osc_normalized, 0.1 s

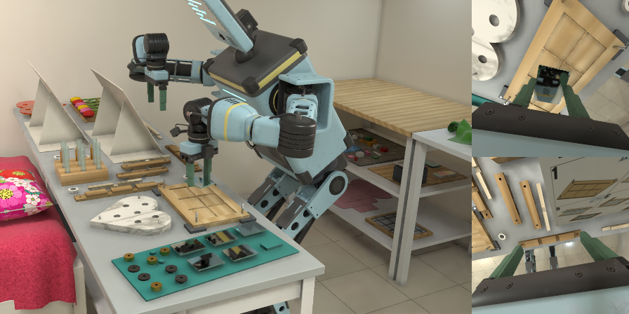R 397 -170 212, 0 0 -100, 0 -100 0, 110. L 425 260 87, 0 1 -100, -94 -33 -1, 55. Base. Camera 1070 1692 727, -44 -83 -34, -89 46 3

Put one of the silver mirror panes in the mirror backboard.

[0.000, 0.000, 0.000, 0.000, 0.000, 0.000, -1.00, 0.031, -0.140, -0.004, 0.000, -0.004, -0.142, 0.18, 0.000, 0.000, 0.000]
